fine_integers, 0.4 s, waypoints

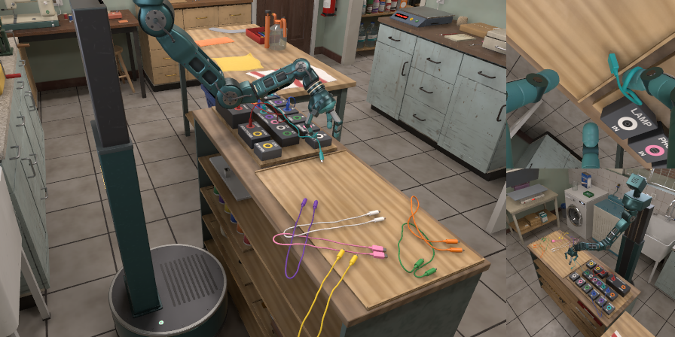R 604 -224 1021, 23 -13 -96, -24 95 -19, 71, tips 0 -43 151, 38 22 151, -38 22 151. Base. Camera -180 -1329 1717, 34 77 -54, 92 -40 1
60413,-22383,102099,-3913,28936,-2382,7064,0,-4347,15131,3799,2193,15118,-3770,2177,15087,0,0,0

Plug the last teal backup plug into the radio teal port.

60419,-22454,102248,-3915,28972,-2366,7069,0,-4285,15070,3743,2177,15109,-3741,2138,15076,0,0,0
